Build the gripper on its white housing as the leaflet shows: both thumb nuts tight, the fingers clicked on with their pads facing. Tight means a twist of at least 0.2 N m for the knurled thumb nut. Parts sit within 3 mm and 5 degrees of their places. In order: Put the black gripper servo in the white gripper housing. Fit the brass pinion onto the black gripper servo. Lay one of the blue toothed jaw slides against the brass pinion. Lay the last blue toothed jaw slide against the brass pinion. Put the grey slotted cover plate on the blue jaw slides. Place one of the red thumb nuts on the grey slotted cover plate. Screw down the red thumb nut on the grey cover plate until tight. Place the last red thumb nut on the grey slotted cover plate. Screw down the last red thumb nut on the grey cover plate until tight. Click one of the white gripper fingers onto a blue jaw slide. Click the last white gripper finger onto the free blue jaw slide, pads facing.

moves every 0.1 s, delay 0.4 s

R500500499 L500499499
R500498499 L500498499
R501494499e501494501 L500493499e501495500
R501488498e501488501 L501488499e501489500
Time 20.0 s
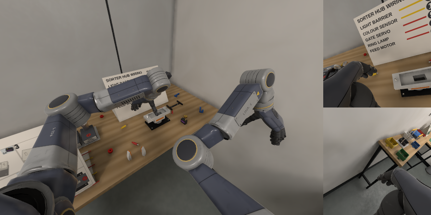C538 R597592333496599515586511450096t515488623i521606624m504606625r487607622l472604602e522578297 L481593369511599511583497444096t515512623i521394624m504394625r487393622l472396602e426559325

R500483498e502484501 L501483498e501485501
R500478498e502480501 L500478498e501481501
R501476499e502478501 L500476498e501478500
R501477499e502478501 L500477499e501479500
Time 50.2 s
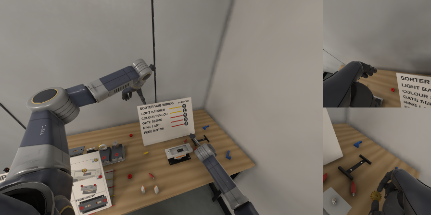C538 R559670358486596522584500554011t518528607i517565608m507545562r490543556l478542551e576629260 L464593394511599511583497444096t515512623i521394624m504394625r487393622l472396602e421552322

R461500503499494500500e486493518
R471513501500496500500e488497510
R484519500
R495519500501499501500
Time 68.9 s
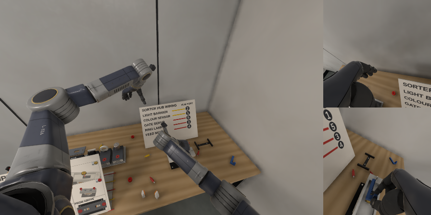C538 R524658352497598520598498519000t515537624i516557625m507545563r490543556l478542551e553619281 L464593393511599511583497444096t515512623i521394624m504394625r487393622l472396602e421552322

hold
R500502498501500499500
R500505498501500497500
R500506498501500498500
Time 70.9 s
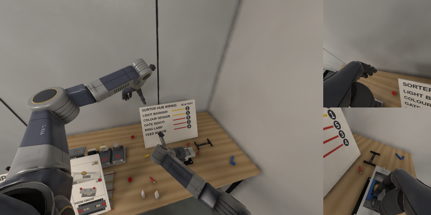C538 R522667352495592538598497521000t515537624i516557625m507545563r490543556l478542551e555626273 L464593394511599511583497444096t515512623i521394624m504394625r487393622l472396602e421552322

hold
Rt501505498i501494498
Rt499500500i500499500
Rt500498500i500502500
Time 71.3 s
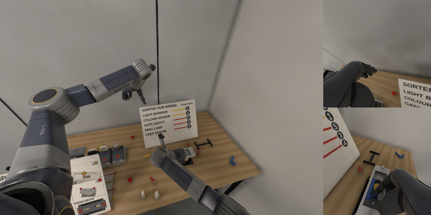C538 R522667352495592540598497519000t515537624i516557625m507545563r490543556l478542551e555626273 L464593394511599511583497444096t515512623i521394624m504394625r487393622l472396602e421552322

R501499499501500500500t500498500i500503500
Rt500497500i499504500
Rt500497500
Rt500496500m500500502r500498502l500499501
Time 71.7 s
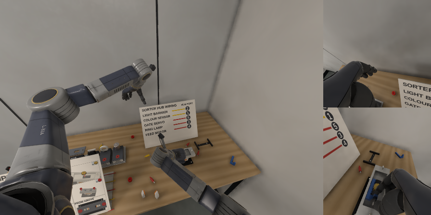C538 R522667352495592540598497519000t515536624i516558625m507545563r490543556l478542551e555626273 L464593393511599511583497444096t515512623i521394624m504394625r487393622l472396602e421552322

Ri500501500m500500504r500498506l500500503
Ri500501500m500499504r500500505l500499504
Rm500499507r500500503
R501497499r500500502
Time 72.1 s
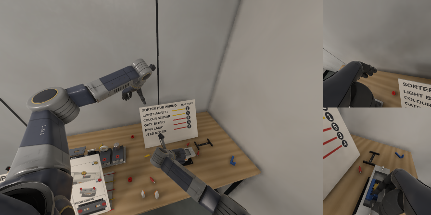C538 R522667352495591541598497519006t515533624i515562625m507545563r490543556l478542551e555626273 L464593393511599511583497444096t515512623i521394624m504394625r487393622l472396602e421552322

R501491498m500500505r500500502l500500502
R501485496r500500502
R502482492m500500502r500500502e505498502
R503483489r500500502l501500501
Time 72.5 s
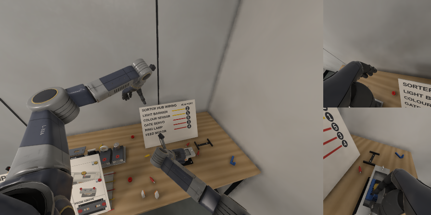C538 R522667352495591540598497519007t515531624i515563626m507544569r490541561l478541555e555626273 L464593393511599511583497444096t515512623i521394624m504394625r487393622l472396602e421552322

R503486488m500500502r500500502
R503492490l500500501
R502497495r500499501l500499501
Rr500499501
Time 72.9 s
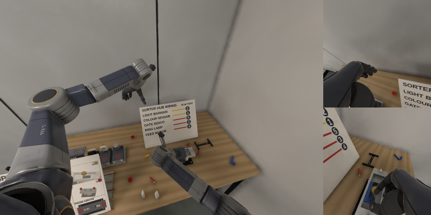C538 R522661349495591541598497519008t515531624i515563626m507544573r490541564l478541557e557626273 L464593393511599511583497444096t515512623i521394624m504394625r487393622l472396602e421552322

hold
Rl501500501
R505496499499499500500t500497500i500502500l501500501
R513490499497497500500
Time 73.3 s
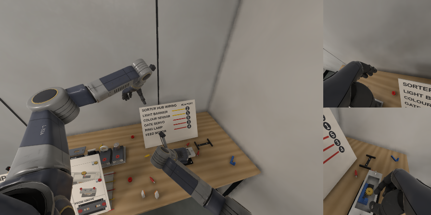C538 R523658347495591541598497519008t515531624i515563626m507544574r490540566l478540558e558627272 L464593394511599511583497444096t515512623i521394624m504394625r487393622l472396602e421552322

R526489500494495499500l500499501
R542494501490492498500
R552500501488489497500e529502489
R557503501487488496500
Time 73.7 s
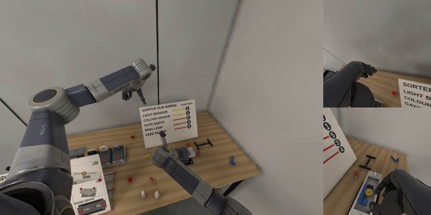C538 R525656347494592538598498521011t515529624i515565626m507544574r490540566l479540559e559627271 L464593393511599511583497444096t515512623i521394624m504394625r487393622l472396602e421552322

R559506501487487495500
R558509501487487494500
R557510501487488493500e523495492
R558510501488488493500e523493494
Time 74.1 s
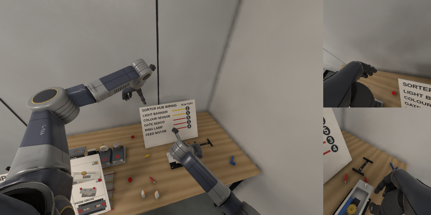C538 R546656347494598521593498536012t515528624i515565626m507544575r490540566l479539560e571628266 L464593393511599511583497444096t515512623i521394624m504394625r487393622l472396602e421552322

R558511501488487492500e522493495
R557512501489487492500e520493497
R556512501489488491500e518492497
R555514500490488491500e517491499
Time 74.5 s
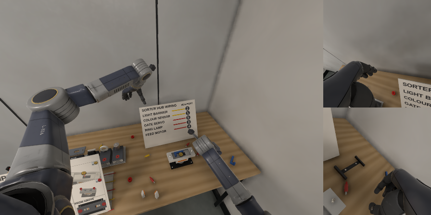C538 R573661347501600500584499554012t515528624i515565626m507544575r490540566l479539560e581626261 L464593393511599511583497444096t515512623i521394624m504394625r487393622l472396602e421552322

R551515500491489491500e515491499
R544516500492490492500e512492500
R534515500494492493500
R522515499497495495500
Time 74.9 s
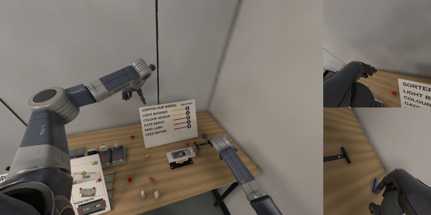C538 R598666347515597484572500569012t515528624i515565626m507544575r490540566l479539560e589623260 L464593393511599511583497444096t515512623i521394624m504394625r487393622l472396602e421552322

R512511499499497497500
R504505499
hold
hold
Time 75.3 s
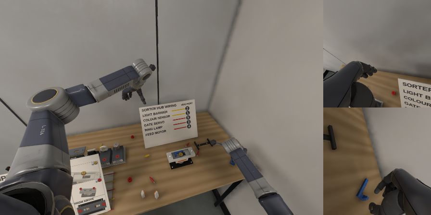C538 R614674347527593477564501577012t515528624i515565626m507544575r490540566l479539560e593621259 L464593393511599511583497444096t515512623i521394624m504394625r487393622l472396602e420552322

hold
hold
hold
R499499499
hold
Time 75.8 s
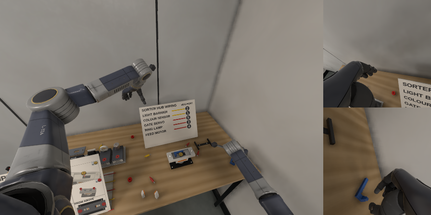C538 R615675347529593477563500578012t515528624i515565626m507544575r490540566l479539560e593621259 L464593393511599511583497444096t515512623i521394624m504394625r487393622l472396602e421552322

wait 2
R500506499
R500512498
R500514498
R500514498
R499512498
R499509499
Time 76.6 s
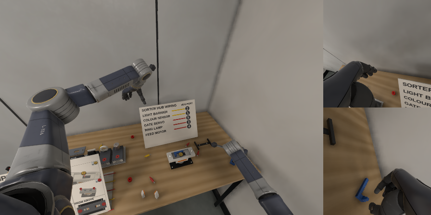C538 R615677347528593477563500578012t515528624i515565626m507544575r490540566l479539560e592621259 L464593393511599511583497444096t515512623i521394624m504394625r487393622l472396602e421552322

R500505499
hold
hold
Rt500504500i500496500
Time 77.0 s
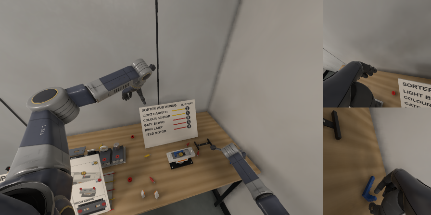C538 R615683347528593477563500578012t515528624i515565626m507544575r490540566l479539560e591622260 L464593393511599511583497444096t515512623i521394624m504394625r487393622l472396602e421552322

Rt500505500i500495500
Ri500494500
Rt500504500i500494500
Rt500504500i501494500
Ri501494500
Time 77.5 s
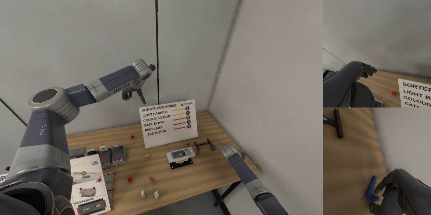C538 R615684347529593477563500578008t515531624i515562626m507544575r490540566l479539560e591622260 L464593393511599511583497444096t515512623i521394624m504394625r487393622l472396602e421552322

Rt500499500
Rt501504499i501494498m500500499r500500499l500500499
Rt501509497i501491496m500500497r500500497l501500497
Rt502513496i502490496
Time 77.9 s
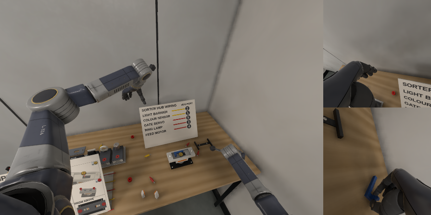C538 R615684347529593477563500578001t515534624i516557626m507544575r490540566l479539560e591622260 L464593393511599511583497444096t515512623i521394624m504394625r487393622l472396602e421552322

Rm500500497r500500497l501501497
Rt501512496i502490496m500500497r500500497l501501497
Ri501489496m500500497
Rm500500497r500500497l500500498
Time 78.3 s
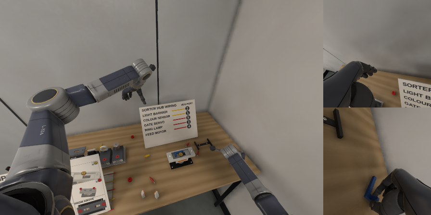C538 R615684347529593477563500578000t515534624i516555625m507544572r490540564l479539558e591622260 L464593393511599511583497444096t515512623i521394624m504394625r487393622l472396602e421552322

Rm500500497r500500497l500500498
R499497499
R497487499500498500500m500500497r500501498l500501498
R494477499500494500500
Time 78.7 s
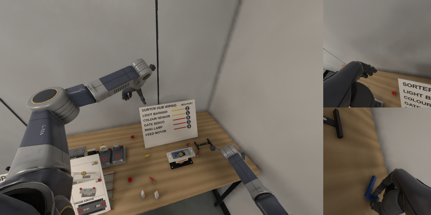C538 R615684347529593477563500578000t515535624i516555625m507544569r490540561l479540555e591622260 L464593393511599511583497444096t515512623i521394624m504394625r487393622l472396602e421552322

R485475499500486499500t502511497m500500497r500501498l500501498e507500490
R477476500499479498500e507501487
R472480500499476498500e505502486
R470483500499474498500m500501499r499502499l500501499e505502487
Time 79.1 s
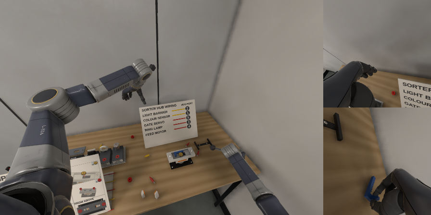C538 R614679347529593478559500581000t515535624i516555626m507544565r490540558l479541552e591622258 L464593393511599511583497444096t515512623i521394624m504394625r487393622l472396602e421552321

R470486501500473498500e505501488
R470487501500473497500e506499489
R470488500500473497500e508497491
R471489500501473498500e510495493
